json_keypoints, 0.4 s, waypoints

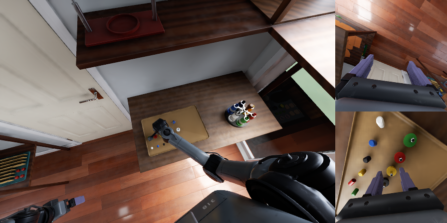R 426 -106 44, 0 0 -100, 91 41 0, 46. L 301 438 252, 0 0 -100, 0 100 0, 94. Base. Head -31 66. Camera 211 -31 943, 35 -22 -91, -52 -85 0
{"right": {"points": [426.1, -106.1, 163.5, 396.3, -119.8, 43.4, 456.6, -93.0, 43.6]}, "left": {"points": [301.1, 437.6, 371.9, 301.2, 494.7, 251.9, 301.1, 380.7, 251.9]}, "base": [0.0, 0.0, 0.000], "head": [-0.548, 1.144]}

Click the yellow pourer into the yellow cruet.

{"right": {"points": [426.5, -105.7, 138.3, 397.0, -119.3, 18.1, 457.2, -92.5, 18.4]}, "left": {"points": [301.2, 437.6, 371.9, 301.2, 494.6, 252.0, 301.2, 380.6, 251.9]}, "head": [-0.546, 1.144]}
